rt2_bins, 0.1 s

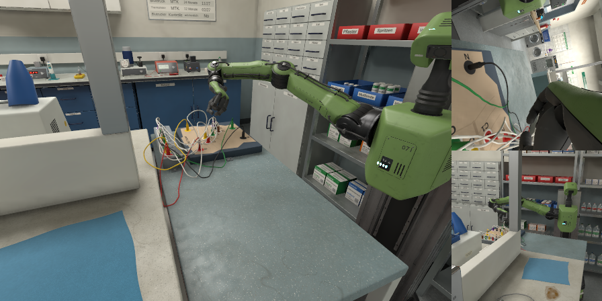R 454 -521 130, 60 22 -77, -18 97 13, 6, tips 18 32 106, 18 62 108, 6 44 74, -10 41 66. Base. Camera 822 272 411, -43 -79 -45, -88 47 1

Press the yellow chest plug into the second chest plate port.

0 131 125 121 125 125 125 239 128 128 128 128 128 128 128 128 128 128 128 128 128 128 128
